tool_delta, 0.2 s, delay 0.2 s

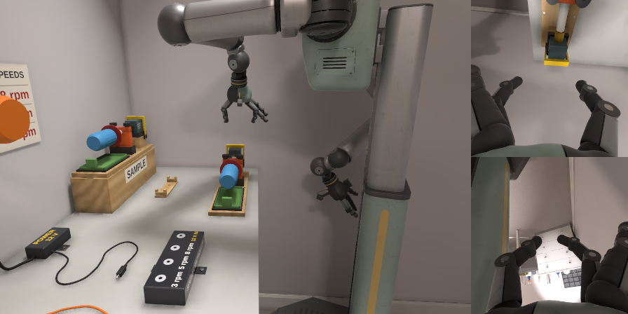R 479 525 1065, 62 78 -9, 30 -14 94, 25, tips 0 -22 145, 23 102 129, 0 21 146, -23 101 131. L 16 161 1141, 2 92 39, -100 -1 7, 90, tips 0 55 145, 23 -103 129, 0 -53 146, -23 -102 129. Base. Camera 1241, 0 27 96, 100 1 0

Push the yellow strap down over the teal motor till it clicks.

done
